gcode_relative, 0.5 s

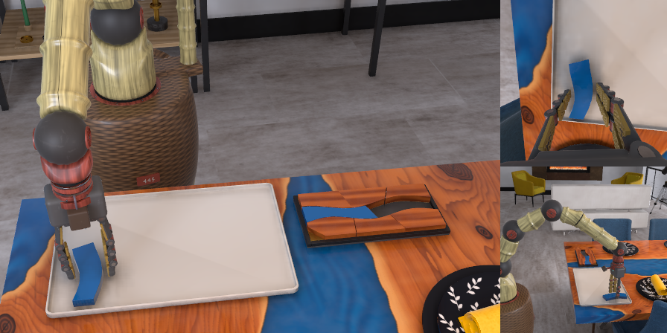R 650 -207 823, 0 0 -100, 7 100 0, 56. Base. Camera 1505 -245 1678, -73 30 -62, 37 93 1

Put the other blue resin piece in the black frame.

G91 G1 X0.0 Y0.0 Z0.0 A0.0 B0.0 C0.0 S27.3
